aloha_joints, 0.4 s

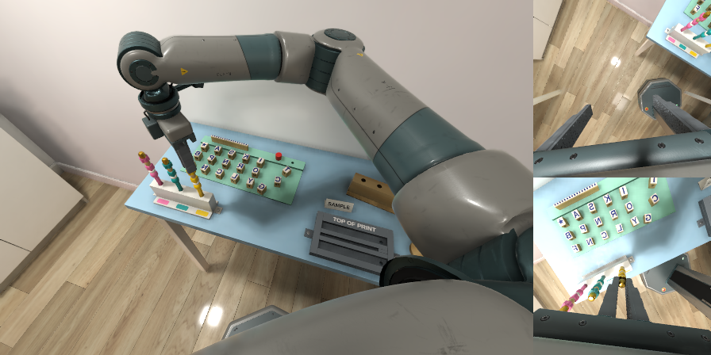R joints 88 12 -83 101 -91 97 -19, 539 35 217, 0 0 -100, -95 -30 1, 14. L joints 118 77 -88 118 -70 113 -135, 424 458 389, 0 0 -100, 0 -100 0, 128. Torso joints 843. Base. Camera 125 -23 652, 56 -21 -80, -35 -94 0
[2.061, 1.350, -1.534, 2.061, -1.217, 1.965, -2.356, 1.00, 1.536, 0.217, -1.453, 1.768, -1.583, 1.689, -0.332, 0.11, 0.843, 0.000, 0.000, 0.000]

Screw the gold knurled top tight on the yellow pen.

[2.058, 1.351, -1.536, 2.064, -1.219, 1.962, -2.356, 1.00, 1.531, 0.221, -1.452, 1.771, -1.588, 1.684, 0.683, 0.07, 0.844, 0.000, 0.000, 0.000]
